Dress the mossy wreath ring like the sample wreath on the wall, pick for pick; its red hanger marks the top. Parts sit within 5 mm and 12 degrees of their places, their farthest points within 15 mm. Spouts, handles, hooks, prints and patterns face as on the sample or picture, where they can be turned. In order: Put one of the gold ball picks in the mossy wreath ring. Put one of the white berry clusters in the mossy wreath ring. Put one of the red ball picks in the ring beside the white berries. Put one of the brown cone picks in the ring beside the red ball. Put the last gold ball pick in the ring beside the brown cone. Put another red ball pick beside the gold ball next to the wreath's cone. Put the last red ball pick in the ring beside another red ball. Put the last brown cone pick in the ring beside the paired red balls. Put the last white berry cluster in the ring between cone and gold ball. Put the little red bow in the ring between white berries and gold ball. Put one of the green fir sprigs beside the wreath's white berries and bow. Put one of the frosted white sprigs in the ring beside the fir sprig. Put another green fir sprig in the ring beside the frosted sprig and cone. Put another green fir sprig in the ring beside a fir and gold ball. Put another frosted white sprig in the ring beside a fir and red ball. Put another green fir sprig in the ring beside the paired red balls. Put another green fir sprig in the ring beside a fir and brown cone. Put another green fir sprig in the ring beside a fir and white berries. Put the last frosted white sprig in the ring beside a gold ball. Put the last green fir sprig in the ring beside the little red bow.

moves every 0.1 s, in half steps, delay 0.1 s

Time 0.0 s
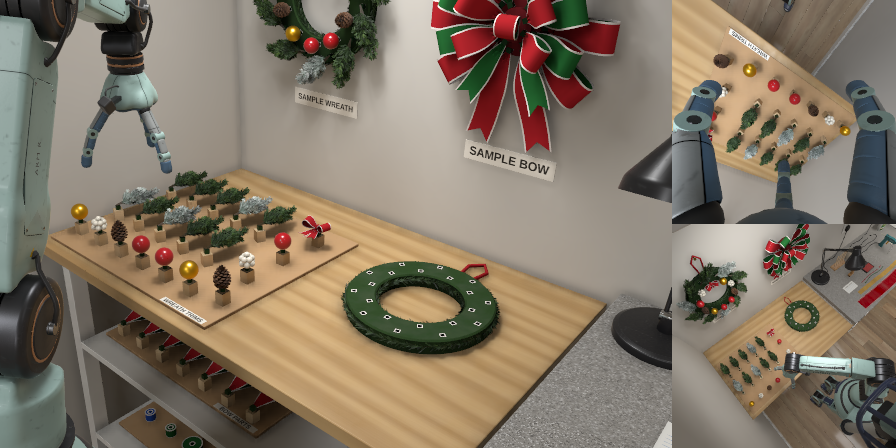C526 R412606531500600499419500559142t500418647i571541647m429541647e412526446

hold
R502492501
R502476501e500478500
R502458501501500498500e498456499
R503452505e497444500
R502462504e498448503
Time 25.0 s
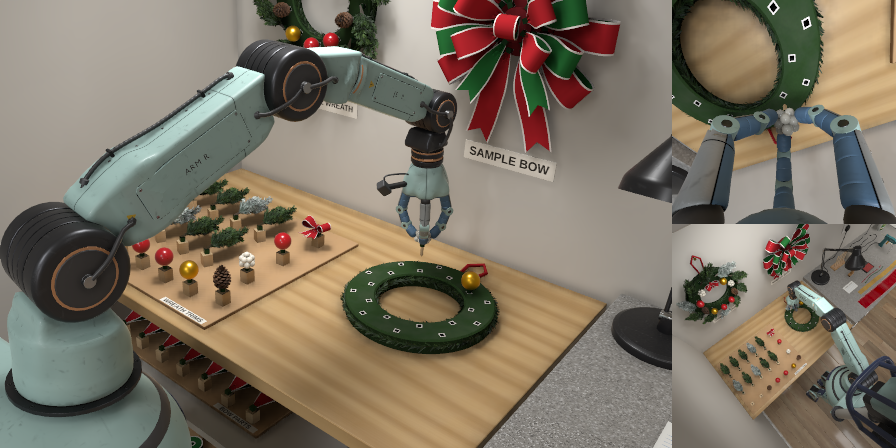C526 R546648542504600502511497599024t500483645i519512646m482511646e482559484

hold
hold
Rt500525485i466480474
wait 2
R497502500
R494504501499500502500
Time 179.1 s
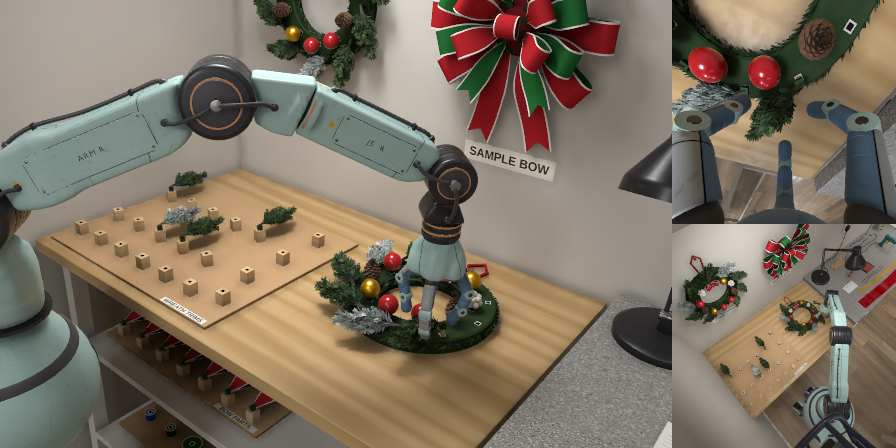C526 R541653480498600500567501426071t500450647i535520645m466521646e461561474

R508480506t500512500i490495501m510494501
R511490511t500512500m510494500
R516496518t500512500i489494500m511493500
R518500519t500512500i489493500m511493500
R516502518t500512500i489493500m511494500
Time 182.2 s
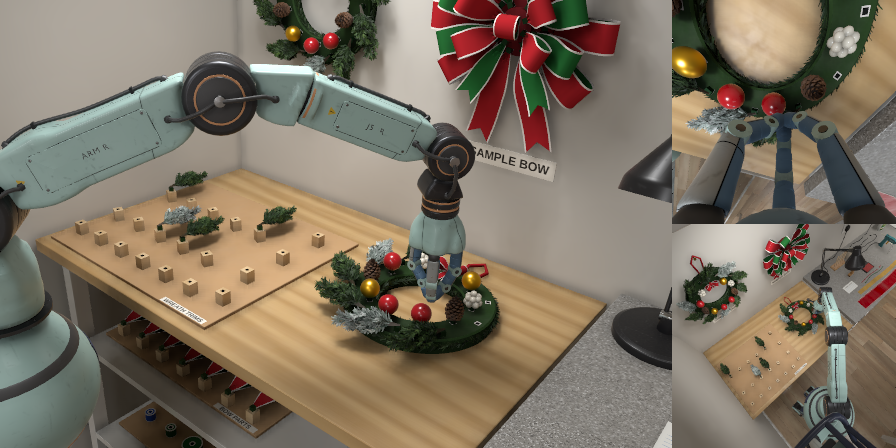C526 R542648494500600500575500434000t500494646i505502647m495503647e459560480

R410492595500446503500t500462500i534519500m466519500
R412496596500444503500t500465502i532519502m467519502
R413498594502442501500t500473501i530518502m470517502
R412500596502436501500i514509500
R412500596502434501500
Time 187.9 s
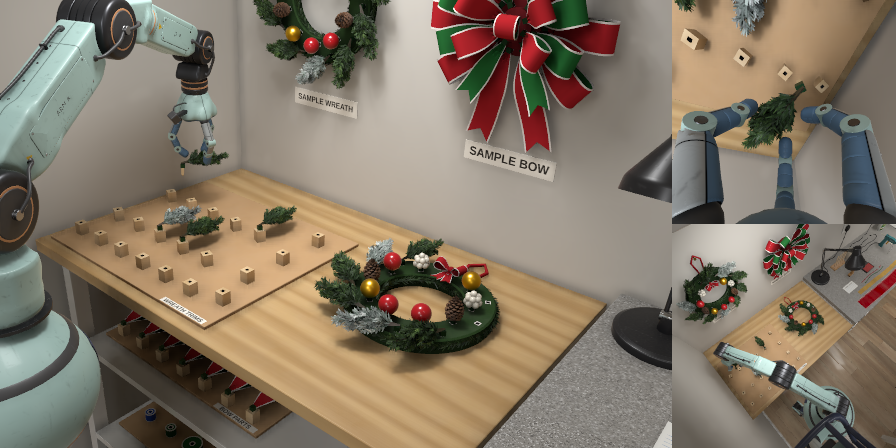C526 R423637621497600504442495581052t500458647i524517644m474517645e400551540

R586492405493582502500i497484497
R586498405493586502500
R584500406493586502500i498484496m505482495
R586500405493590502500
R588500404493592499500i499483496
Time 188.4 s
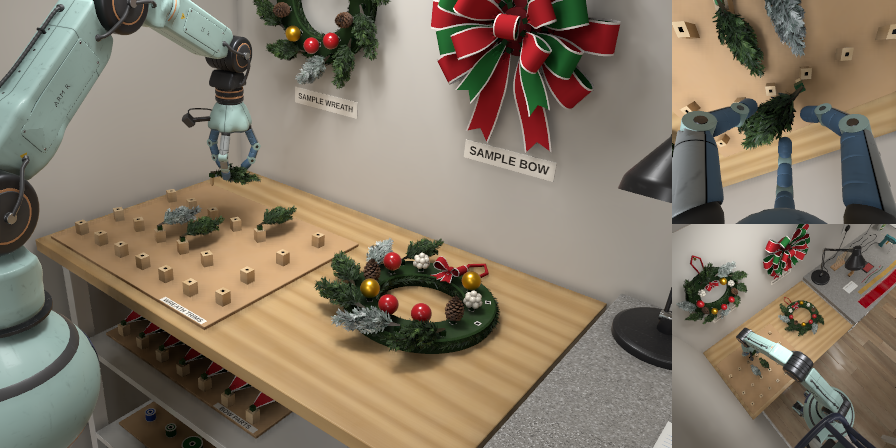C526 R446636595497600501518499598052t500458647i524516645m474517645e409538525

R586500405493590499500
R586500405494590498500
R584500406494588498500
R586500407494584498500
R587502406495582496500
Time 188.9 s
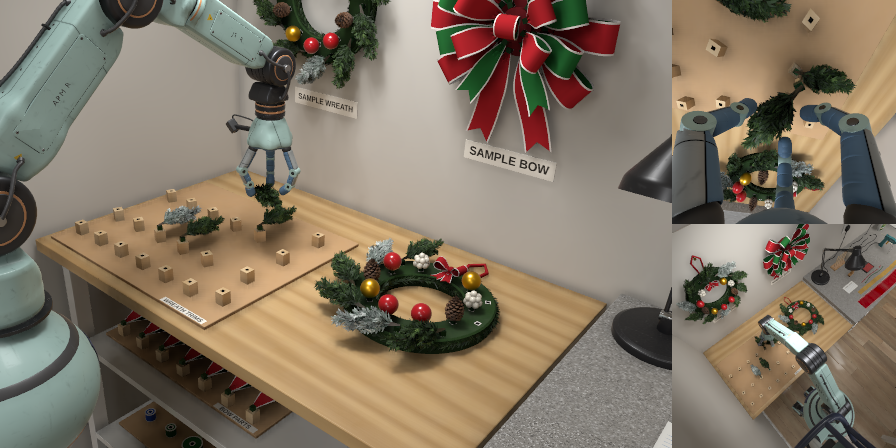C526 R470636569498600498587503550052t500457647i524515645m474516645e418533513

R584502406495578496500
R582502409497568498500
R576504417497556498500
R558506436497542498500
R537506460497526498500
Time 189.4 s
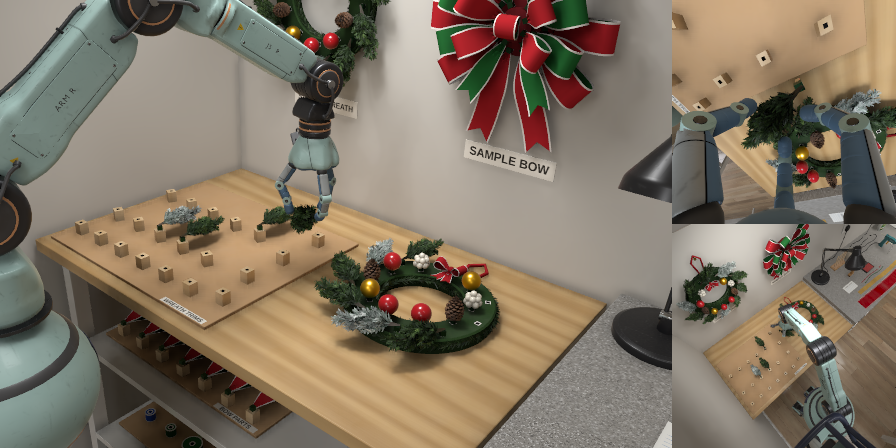C526 R492637544498600496599502488052t500457647i525515645m474516645e429534503

R518504481498512499500
hold
hold
hold
B500499500
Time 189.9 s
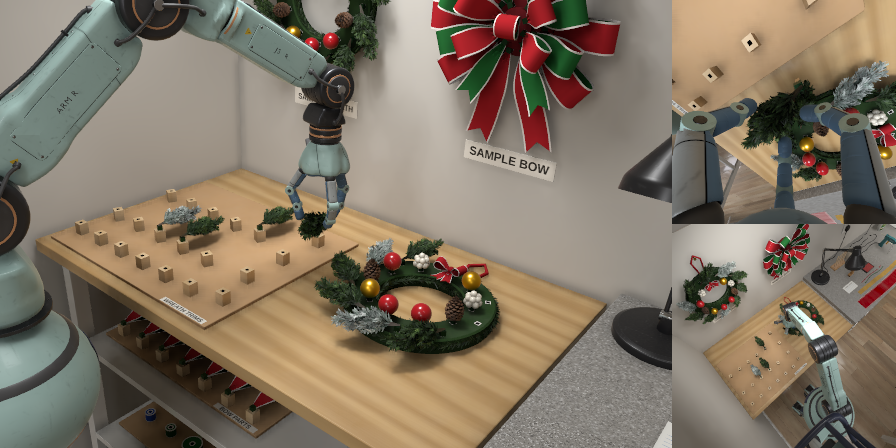C526 R496637541498600496598501479052t500457647i525515645m474516645e431535501

B500496500
B499493500
B499490500
B499486500
B499482500
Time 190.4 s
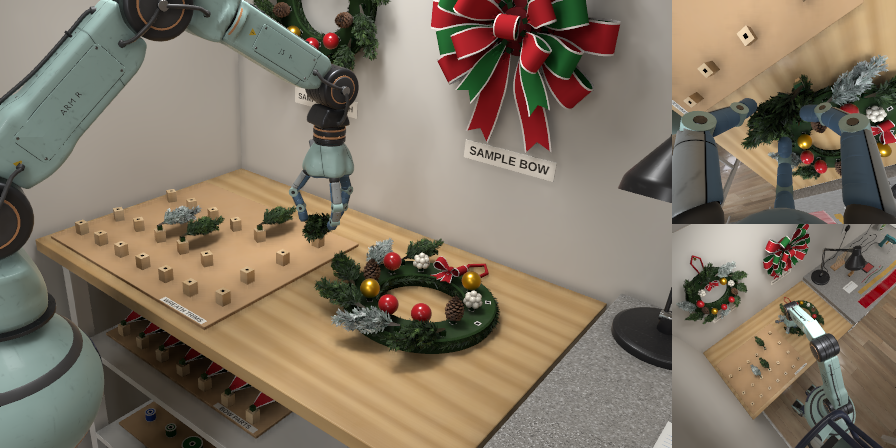C526 R498637538498600496598501480052t500457647i525515645m474516645e433535500

B499479500
B499476501
B498473501
B498471500
Rt500526492m504483496 B498469500
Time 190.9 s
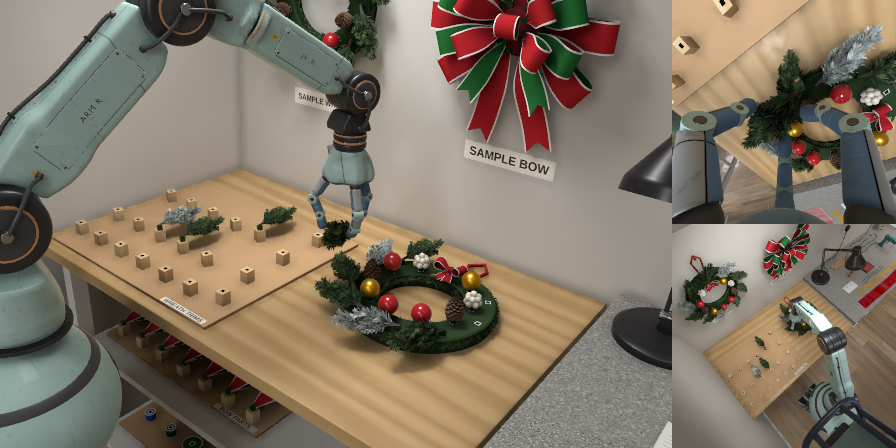C526 R508637530498600495598501480052t500457647i525515645m474516645e442535492

B498467500
B497465501
B497464501
B497463501
B498462500
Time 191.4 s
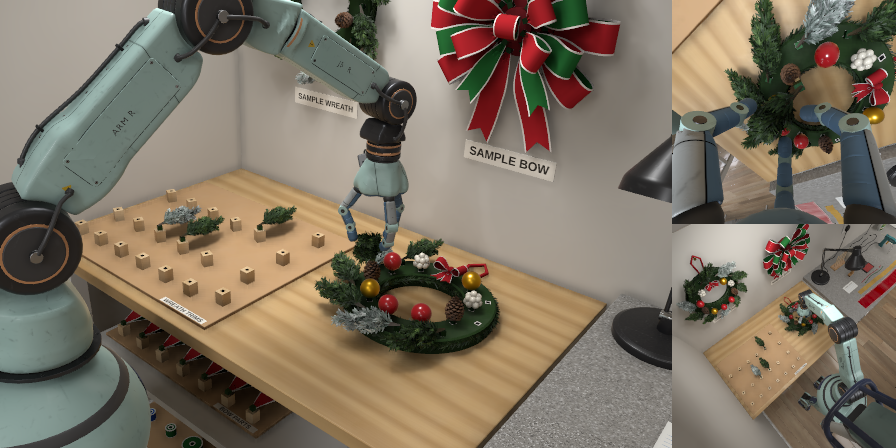C526 R522637518498600496598501480052t500457647i525515645m475516645e457535480

B498462500
R500500500 B497462500
B497463501
B498464501
B498465500
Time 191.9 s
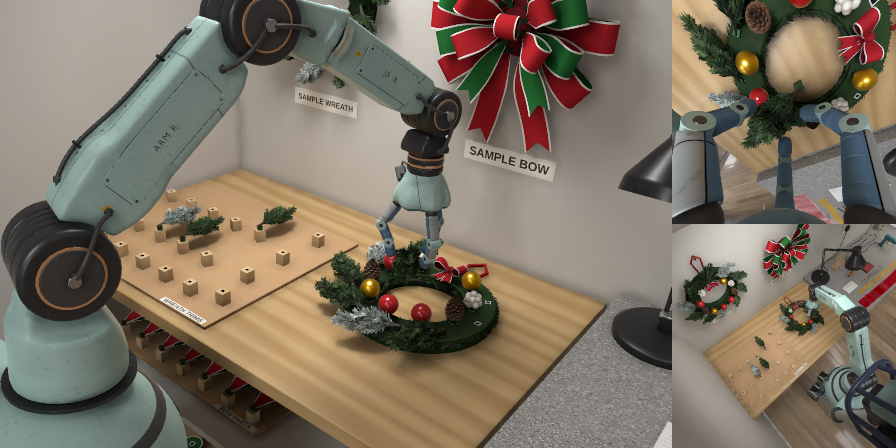C526 R539637504498600496598501480052t500457647i525515645m475516645e473535466

B497466500
B497467500
B498469501
B499472501
B499474500
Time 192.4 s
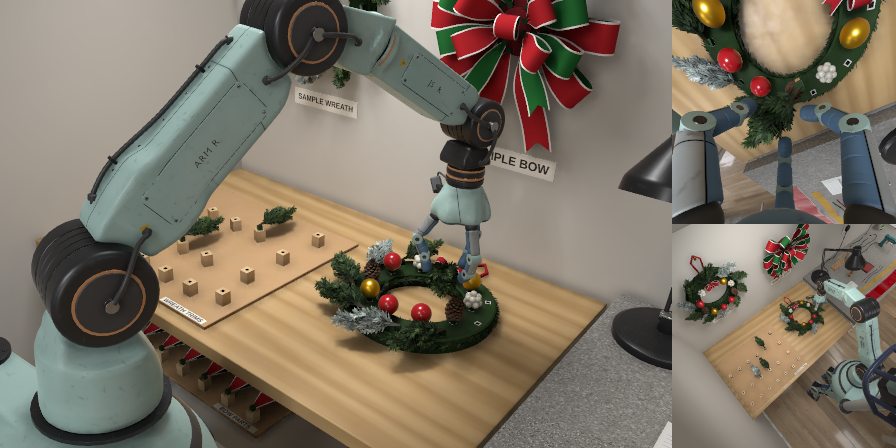C526 R552637493498600496598501480052t500457647i525515645m475516645e487535455

B498478500
B498481500
B499483500
B499487500
B499491500
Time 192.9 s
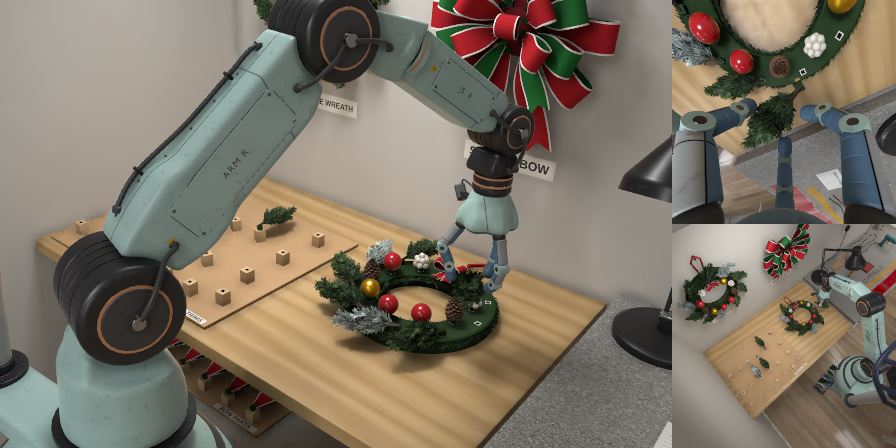C526 R561637486498600496598501480052t500457647i525515645m475516645e496535447

B500494500
hold
hold
hold
hold
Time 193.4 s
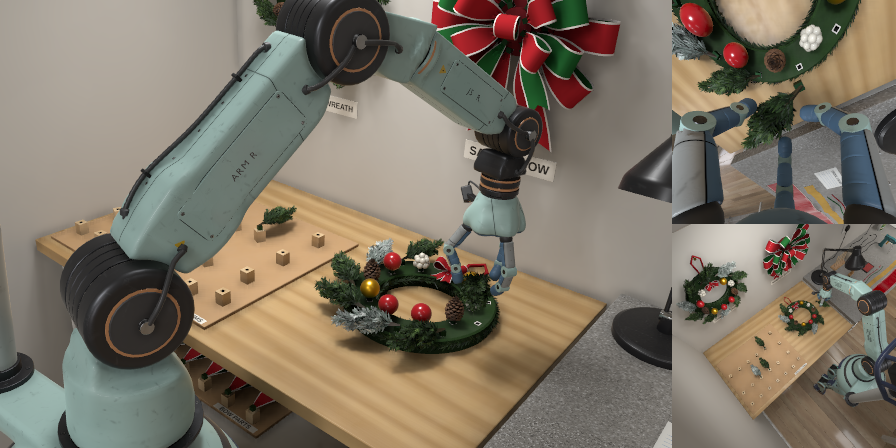C526 R563637485498600496598501480052t500457647i525515645m475516645e499535445

hold
hold
hold
hold
R496506499
R493516499
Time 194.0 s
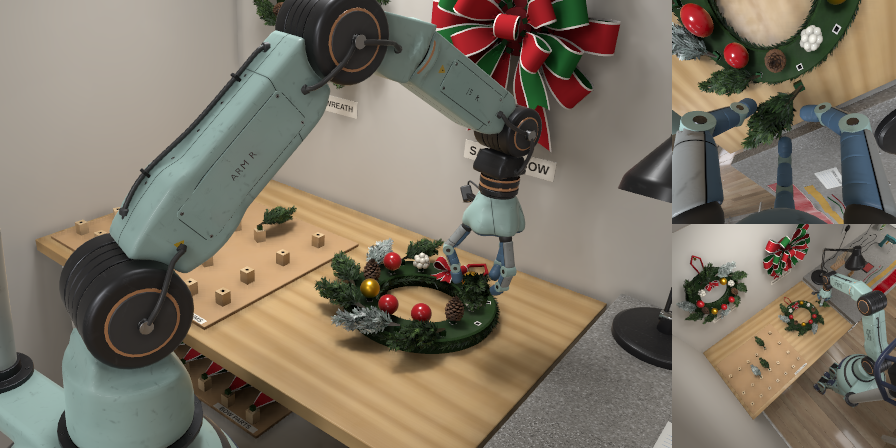C526 R563637485498600496598501480052t500457647i525515645m475516645e499535445

R493534502
R496550502
R497554500
R498548499
R500528500
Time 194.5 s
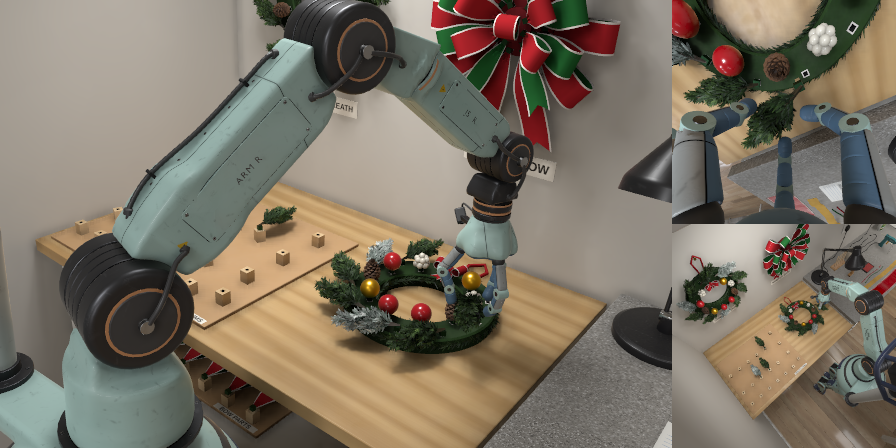C526 R561649485498600495598501480052t500457647i525515645m475516645e501538447

R500512500
R500504500
R500502500
hold
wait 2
R504500501
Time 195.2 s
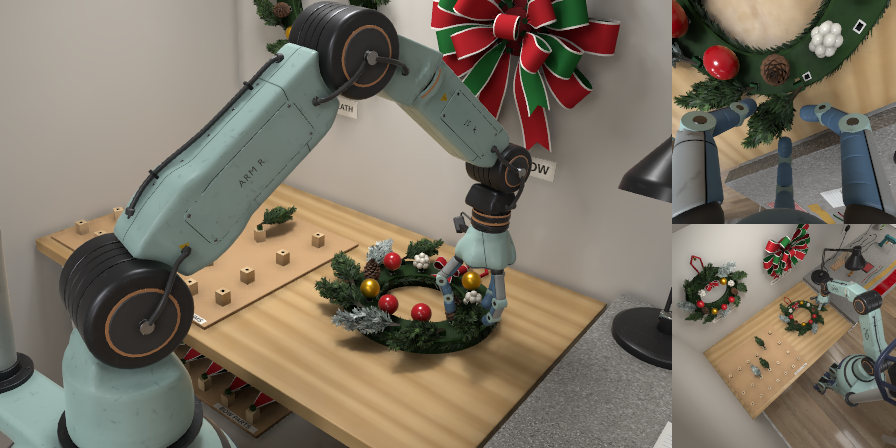C526 R561652485498600496598501480052t500457647i525515645m475516645e502539448

R509502505500502500500
R511504506
R512504507
R510506503
R506510502
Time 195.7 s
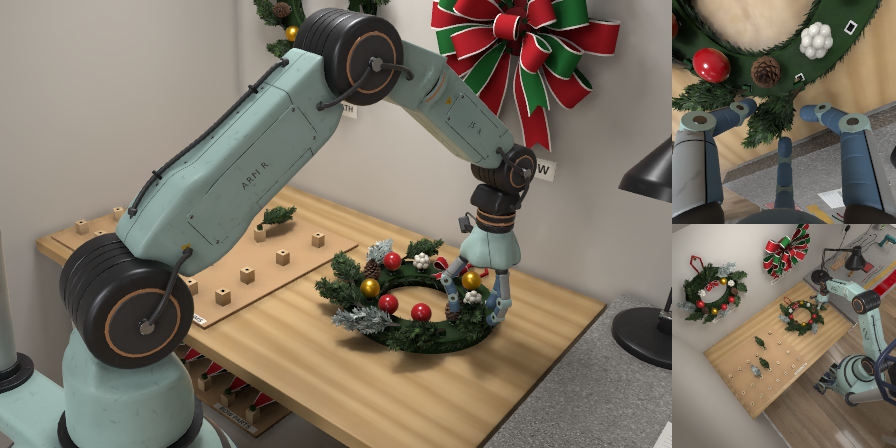C526 R564652486498600495598501479052t500457647i525515645m475516645e504541449

R504512501498500499500
R504514498
R501514498496500502500
R500512500493500502500
R502510501493500502500t500527492i499486497m503483496
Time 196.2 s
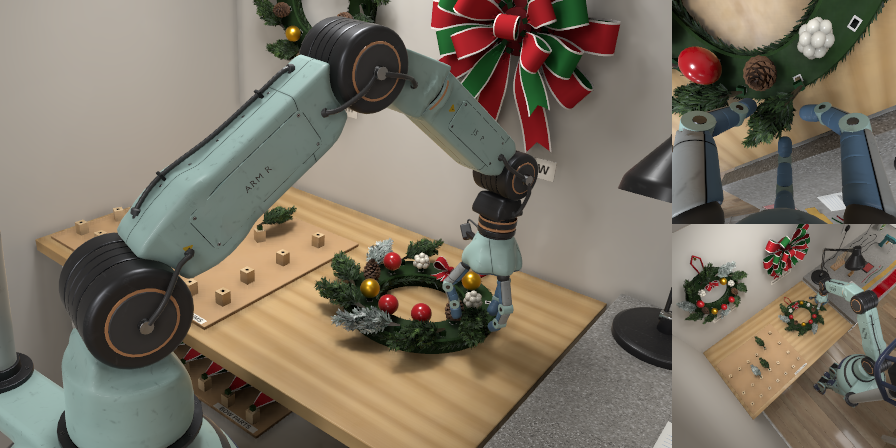C526 R565656486497600493598501479052t500457647i525514644m475516645e505544450

R502512501492500504500
hold
hold
R500506500
hold
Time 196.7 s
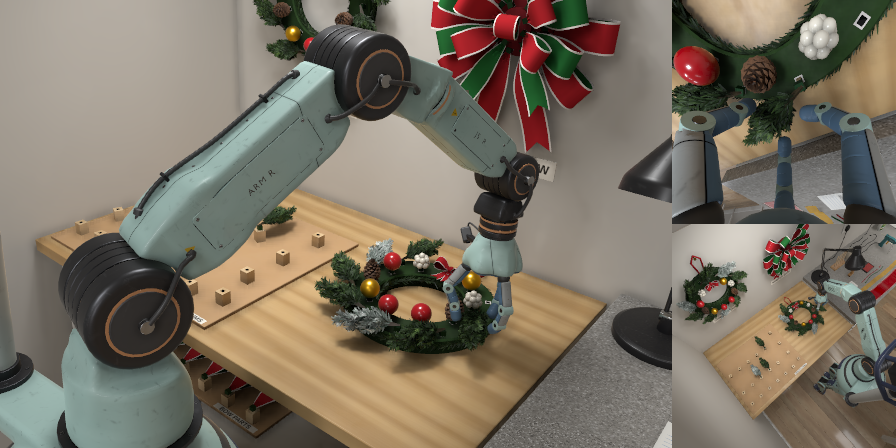C526 R565657486496599490598502480052t500457647i525514644m474516645e507547451

hold
R500504500501500498500t500521495i497494499m506491497
R498502499502500497500t500507499i500496500m501496499
R497498498504500498500t500499500i501500500m499500500
R495492496507500498500t500496500i503501500m496501500
R495482496508500496500t500495500i504502500m495501500
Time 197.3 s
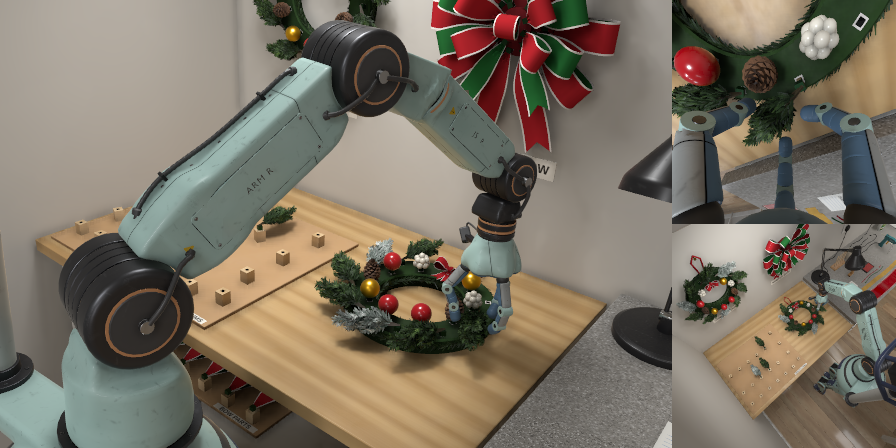C526 R564657486497600493598501480054t500456647i525516644m475517645e506545450

R497474498508500496500i503501500
R497472500507500498500t500499500
R500474503506500499500t500507500i498498502m503497501
R503482510503500500500t500512500i493495502m508495501
R502490517t500512500m509495501
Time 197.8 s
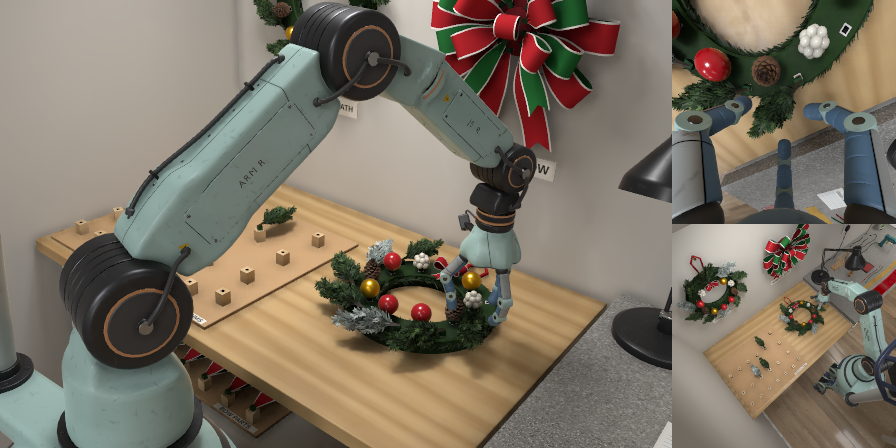C526 R564651486500600499598500480062t500451647i529517644m470518646e502539447

R501496524t500512500i491495501m510494501
R503498525t500512500i490494500m510494500
R503500525t500512500i490494500m511493500
R503502525t500513500i493496500m505497500
R502506520t500513500i495497500m505497500
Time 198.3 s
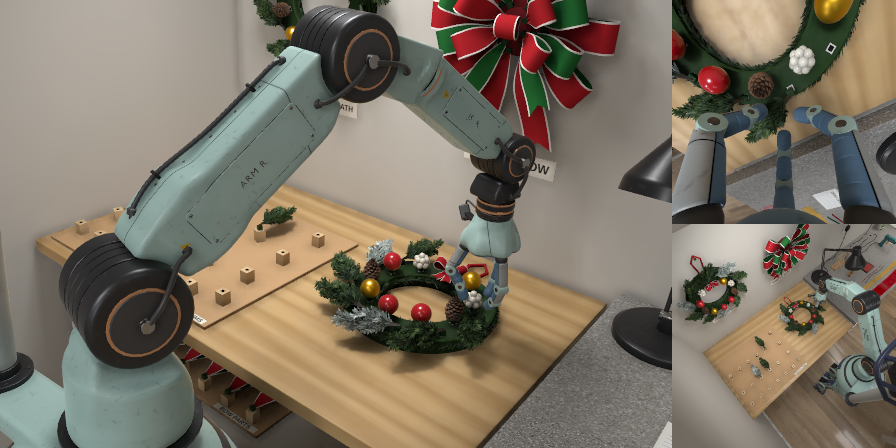C526 R564649492500600500598500480028t500472647i516509647m484509647e503541450

R503508512t500506500i495497500m505497500
R502508507t500506500i495497500
R500508503t500506500i495497500m506497500
R499512502i495497499m506497499
R500516500t500506499i495497499m506497499
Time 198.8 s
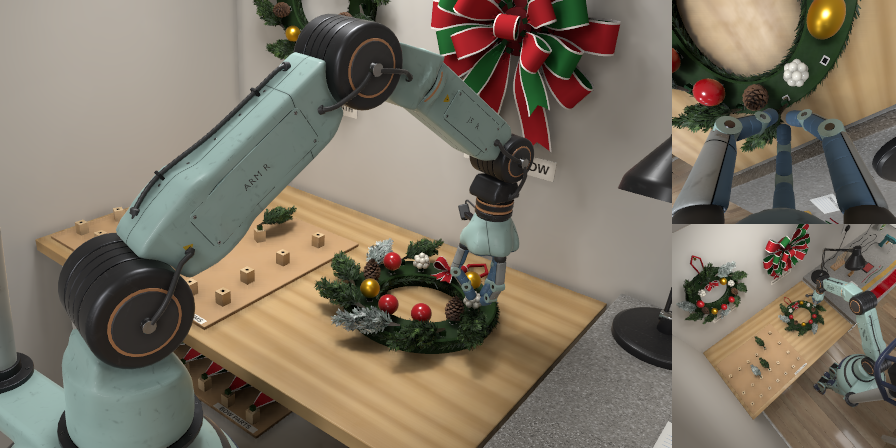C526 R565651495500600500598500480008t500485647i509505647m491505647e504544452

R500518500t500506500i496498500
R500524503t500505500
R500526503t500505500i497499500
R500526503500500500500t500506497i492496496m509496496
R500524500t500517489i479488484m523487484
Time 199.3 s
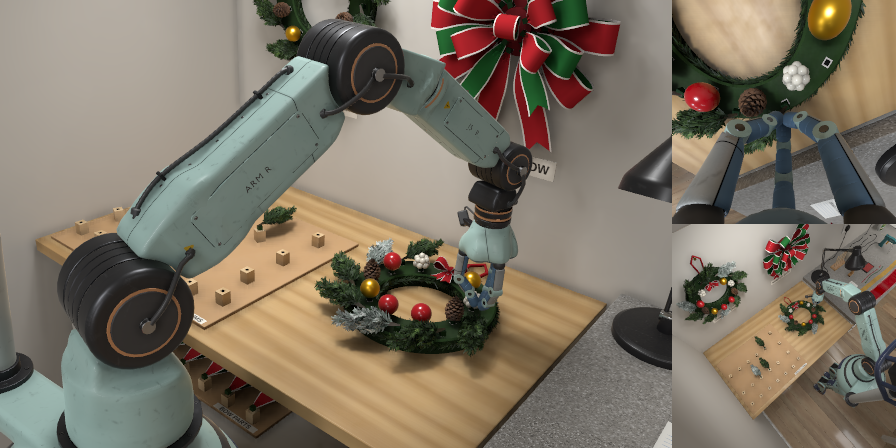C526 R565654495500600500598500480000t500491648i506503647m493504648e505545453

R500524500t500527481i468481470m533481470
Rt500529479i465480466m535480466
hold
hold
hold
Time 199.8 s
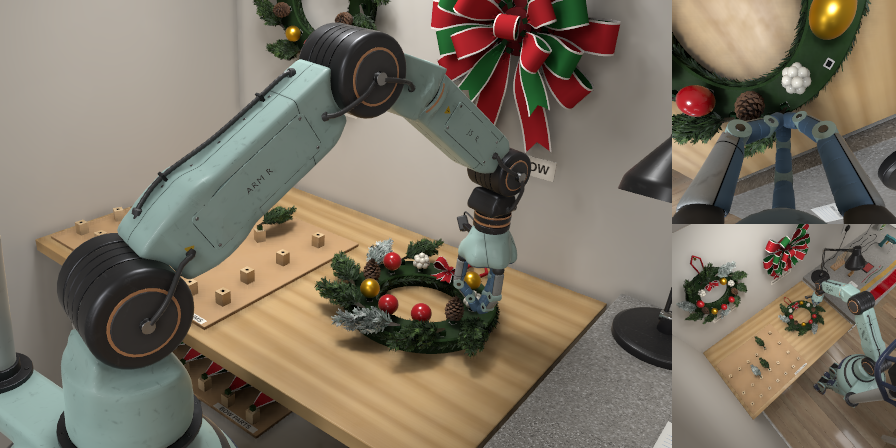C526 R565656495500600500598500480000t500493646i505502646m495502646e505546453

R500504500
R499492502
R496476502
R489460504500496500500
R462460519500484500500
R435468538500472500500t500527481i466481468m534481468
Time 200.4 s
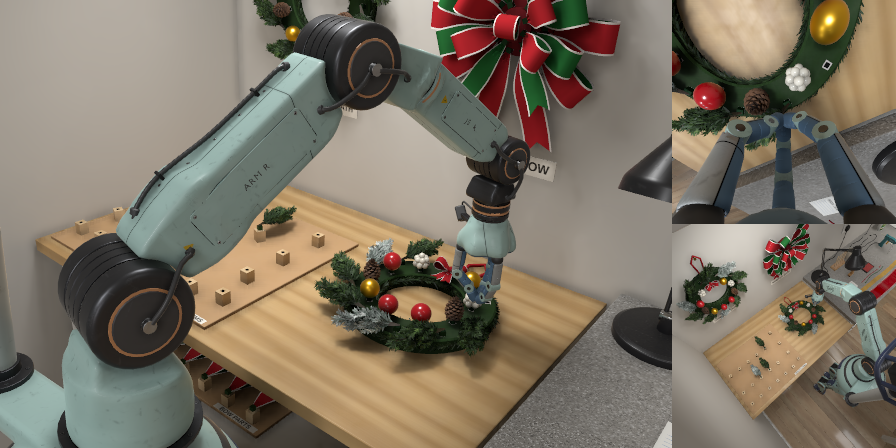C526 R563650496500600500598500483000t500493646i505502646m495502646e503544452

R411478552500460500500t500513490i480489482m521489482
R394488559500448500500t500484500i510507498m490506498
R388496562499442502500t500464501i533519501m467519501
R388500562499438502500m468519502
R389500563500434500500t500472501i529517502m471517502
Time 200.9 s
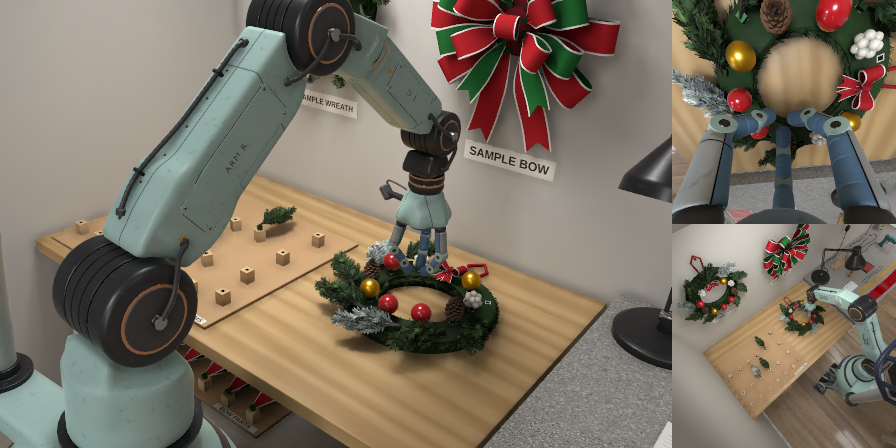C526 R536646512500600500596500528032t500472647i520511646m481510646e489535457

R390500561500432500500t500488499
R388500562499428502500i506504499
R389500563499426502500
R390500561500428503500
R390500561500426503500m500501500
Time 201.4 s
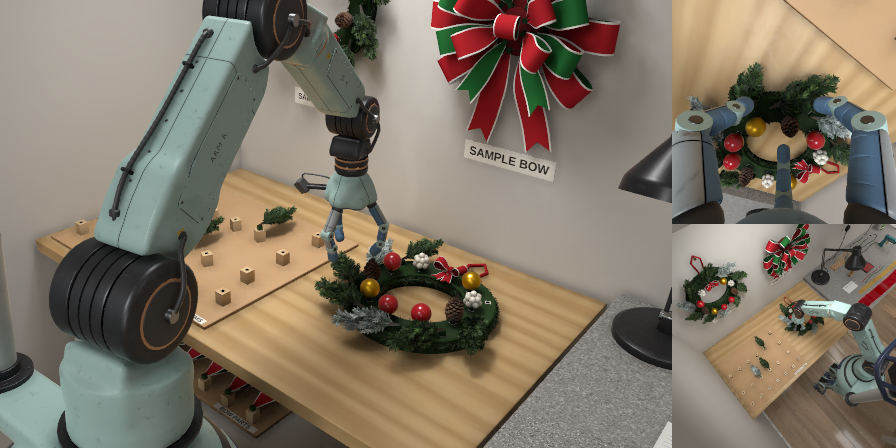C526 R509646527501600499562500578077t500453646i540523647m460522647e475533464

R390500561500426500500
R390500561500426500500
R389502563502426501500
R390502561500428503500
R390500561499430502500
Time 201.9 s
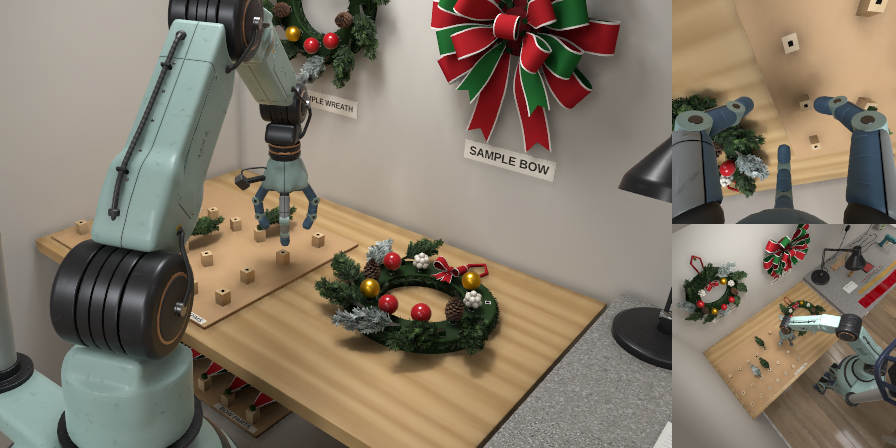C526 R475646546500600500489500599077t500453646i540523646m460523647e462536472

R390500561500432500500
R388500562502434501500
R390500561502438501500
R390504561502442501500
R394508559500448500500
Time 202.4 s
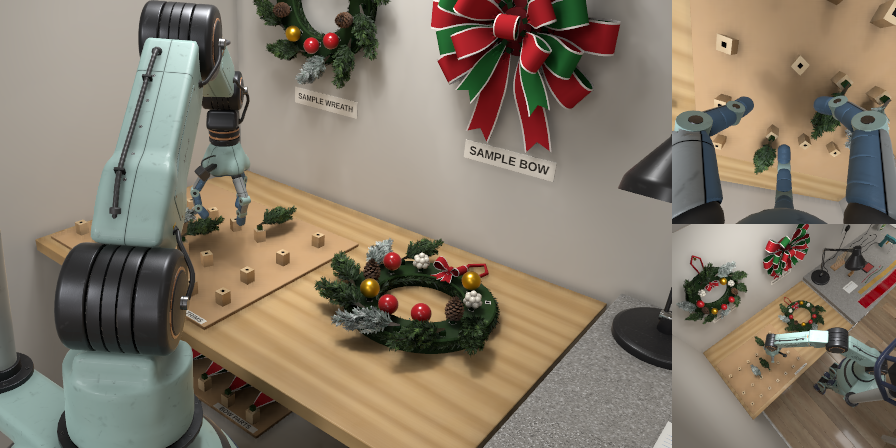C526 R444646563500600500432500573077t500453646i540523646m460523647e448545483

R413514549500460500500
R436518536502474501500
R467514520502486501500
R489508507
R499504502
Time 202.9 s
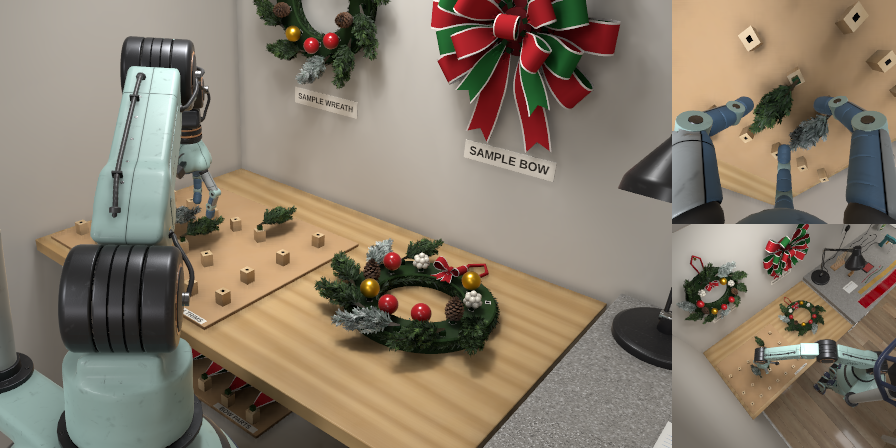C526 R426650572500600499414501552077t500453646i540523646m460523647e437559491

hold
hold
hold
hold
R504512498
R508524496t500505500i496498500m504497500
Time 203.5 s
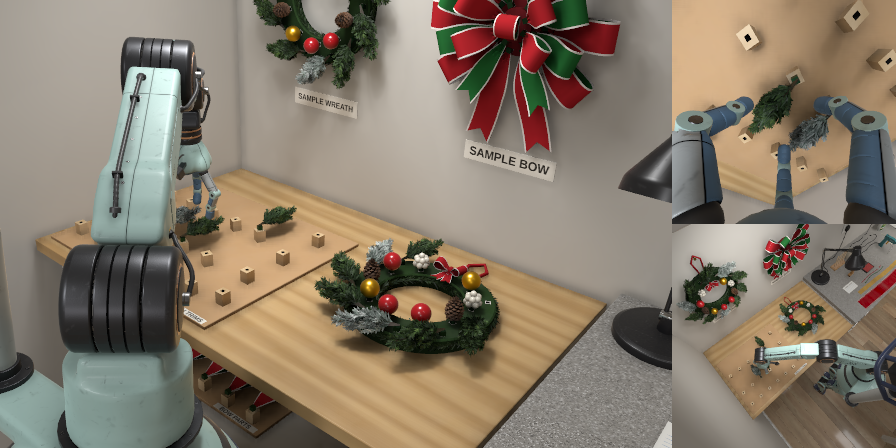C526 R426650573500600500414500552077t500453646i540523646m460523647e437559491

R508530496
R504530498t500505500i496498500m504497500
R501526498t500505500i496498500m505497500
R500518500t500505500i496498500m505498500
R500510500t500505500i496498500m505497500
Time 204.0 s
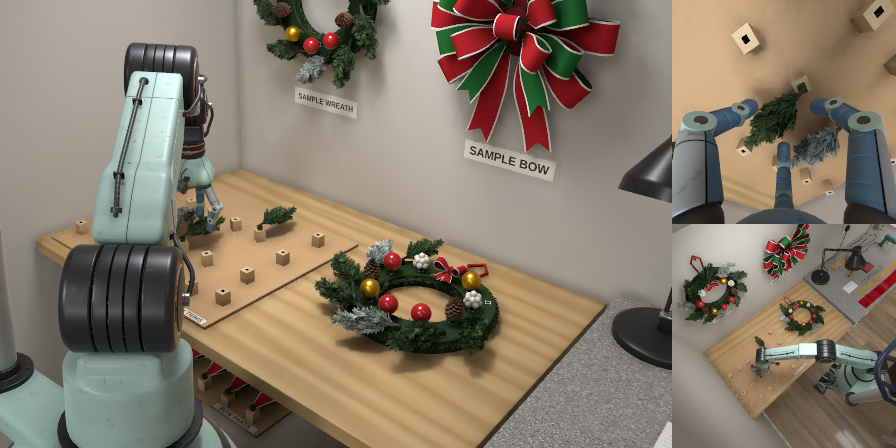C526 R428658572500600500414500552066t500459646i536521647m465520647e438561492

Rt500499500i499499500m500500499
Rt500507498i491495498m509493497
Rt500515496i482489494m519488493
R500502500t500522494i475485491m526484490
Rt500521494i480486492m523485491
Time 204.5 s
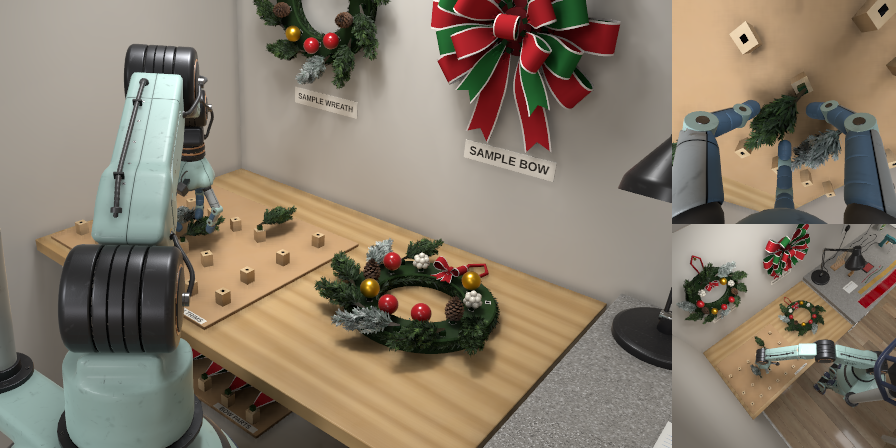C526 R428659572500600500414500552056t500461646i529519645m470519645e438562492

Rt500523493i485486494m517484493
Rt500523492i493486495m508483495
R503498500t500523492i496486496m505484496
R501482498500498500500i497486497m504483496
R503462500
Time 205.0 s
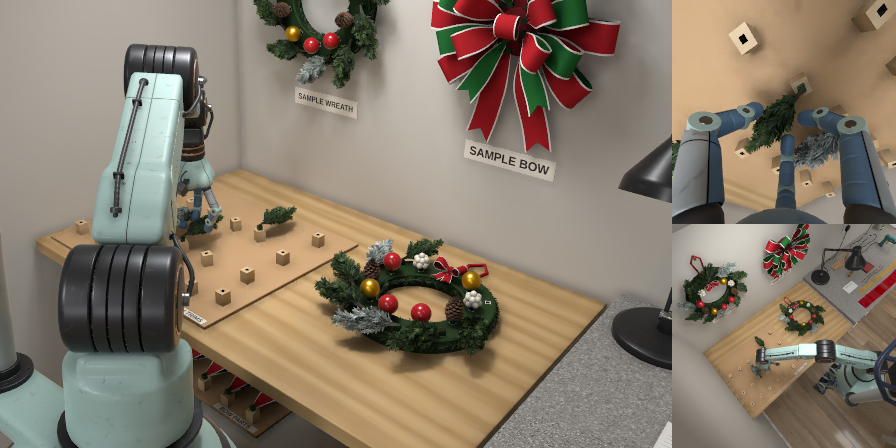C526 R427658572500600500414500552040t500465645i519516643m481516643e438561492

R510438497500502500500t500519494i498486497
R520426491500506500500
R547424479500514500500t500518494i499487497m503485496
R577432467499524502500
R602450458499532502500i500487497m501485496
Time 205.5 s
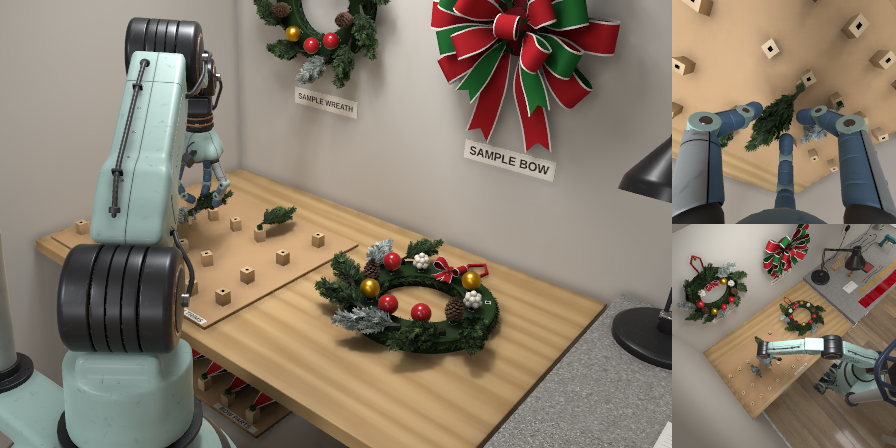C526 R435641569500600500419500558039t500464646i519514643m481514643e441551487

R610468454497538500500
R614482452497542500500i501487498m500485497
R614490452497546500500
R617496452497550500500
R617498452498550499500t500520493i502487497m499485497
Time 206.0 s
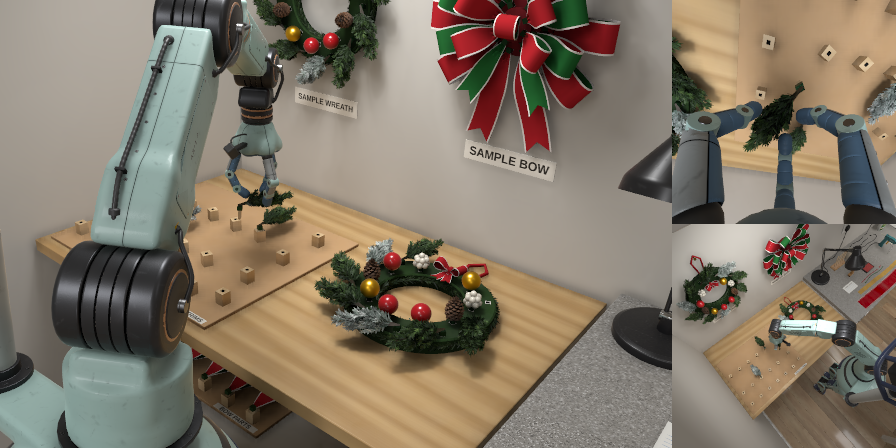C526 R466634556498600499448500585040t500464646i520513643m481513643e455539477

R617500452498552499500
R618500451497554500500
R615500451497554500500
R615500451498554499500
R614500452498554499500
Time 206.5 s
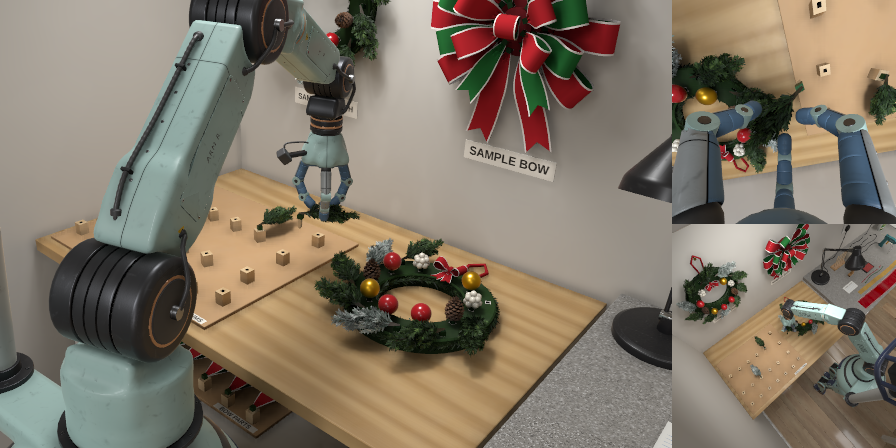C526 R499634542497600498496501600040t500463646i520512643m480512643e469535470

R617500452496556499500
R617500452496556499500
R614500452497554498500
R617500452497554498500
R618500451497552500500
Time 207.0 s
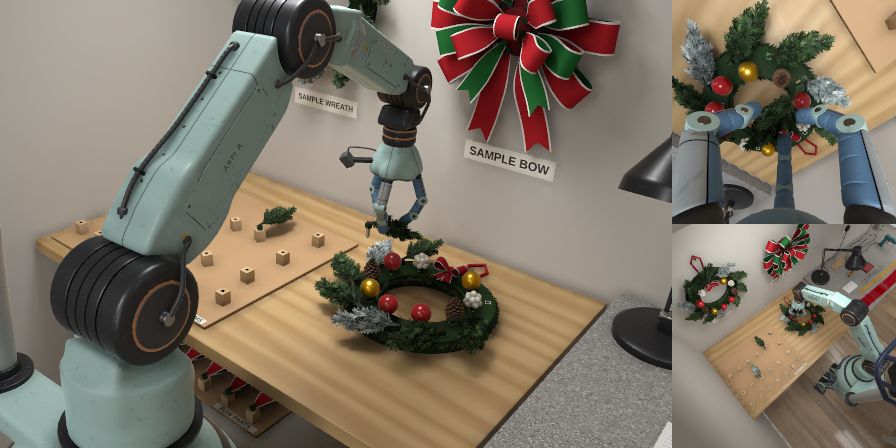C526 R531634529497600497547504588040t500463646i520512643m480512643e484538465

R618504451498550499500
R615508451497546498500t500521492i503487498m499486497
R615512451497544498500
R614522452497542498500
R606540456498536499500
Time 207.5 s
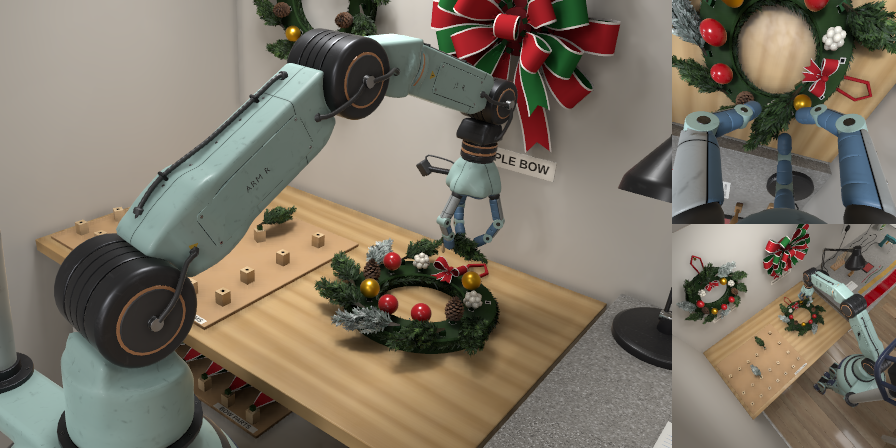C526 R563636515495600496581506558040t500463645i520512643m480512643e501550461

R593556463498528499500
R563562476498518499500
R531560486500508497500
R511538496500504497500
R503516500
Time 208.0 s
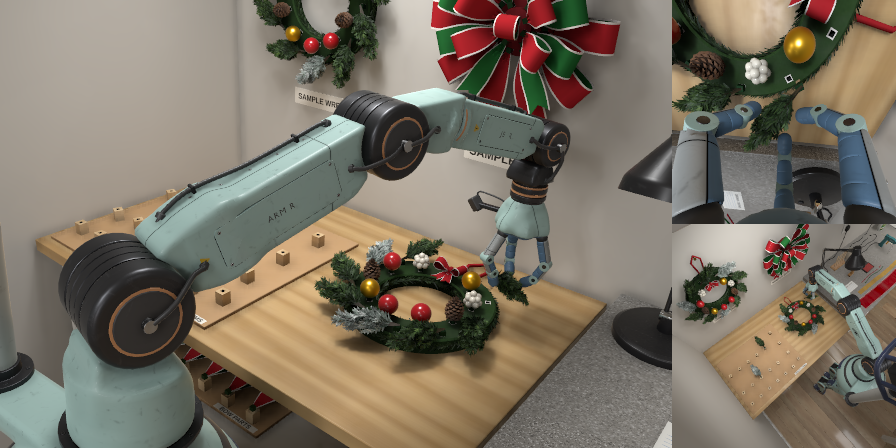C526 R581651508495600496591506541040t500463645i520512643m480512643e515569460

R499504502
hold
hold
R500500500
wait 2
R497502498
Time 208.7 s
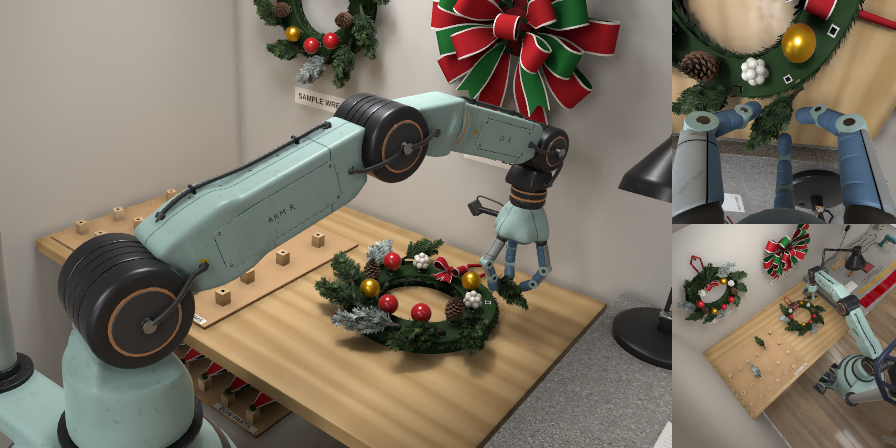C526 R581652508495600496591506540040t500463645i520512643m480512643e515570460

R493502492
R491502488
R491504488
R493506492
R497510495
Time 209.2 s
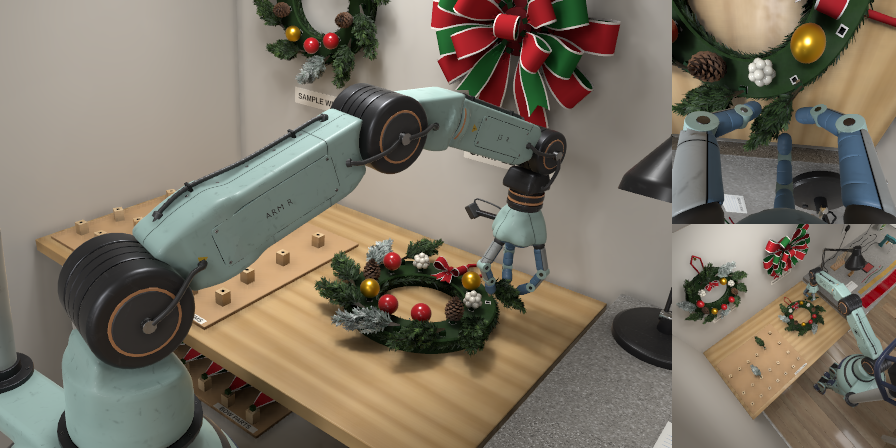C526 R579652506496600496591506540040t500463645i520512643m480512643e514566459

R500512497
R501514498497500500500
R501514498496500499500
R500512503494500498500
R500510503491500498500
